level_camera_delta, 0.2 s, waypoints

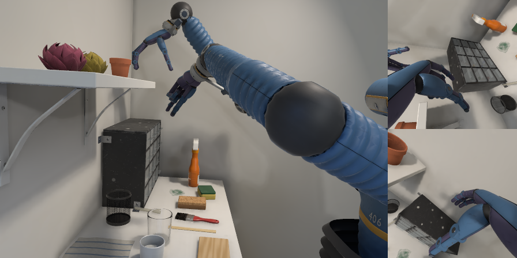R -164 -75 1130, 0 100 0, -100 0 2, 116, tips 15 -27 139, 23 111 142, 6 111 142, -11 111 137. L -73 78 963, -55 83 -8, 28 9 -96, 46, tips 15 1 142, 15 -84 142, 6 -35 80, -9 -32 71. Camera 1315, 1 14 99, 100 -6 0

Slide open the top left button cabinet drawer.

R500500500500500500500 L490526545495514505501t500501500i500500500m500500501r500500500
